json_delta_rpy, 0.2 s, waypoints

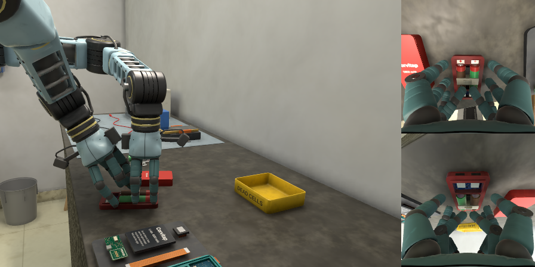R 437 67 902, 52 4 -85, -8 100 0, 76, tips 19 -46 131, 19 46 131, -19 10 131, -19 -10 131. L 483 70 897, 0 0 -100, 9 -100 0, 66, tips 19 41 131, 19 -41 131, -19 -41 131, -19 41 131. Base. Camera 561 -544 1178, 6 97 -24, 100 -5 5

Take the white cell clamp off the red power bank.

{"right": {"position": {"x": 4.0, "y": 0.5, "z": -5.6}, "rotation": {"roll": 0.1, "pitch": -0.1, "yaw": 0.1}, "thumb": {"thumb_x": 0.0, "thumb_y": -0.6, "thumb_z": 0.3}, "index": {"index_x": 0.0, "index_y": 0.2, "index_z": 0.1}, "middle": {"middle_x": 0.0, "middle_y": -0.4, "middle_z": -0.1}, "ring": {"ring_x": 0.0, "ring_y": -0.2, "ring_z": -0.6}}, "left": {"position": {"x": 0.2, "y": -0.2, "z": -3.7}, "rotation": {"roll": 0.0, "pitch": -0.1, "yaw": 0.0}, "thumb": {"thumb_x": 0.0, "thumb_y": -0.1, "thumb_z": 0.0}, "index": {"index_x": 0.0, "index_y": 0.4, "index_z": 0.0}, "middle": {"middle_x": 0.0, "middle_y": 0.1, "middle_z": 0.1}, "ring": {"ring_x": 0.0, "ring_y": 0.1, "ring_z": 0.0}}}
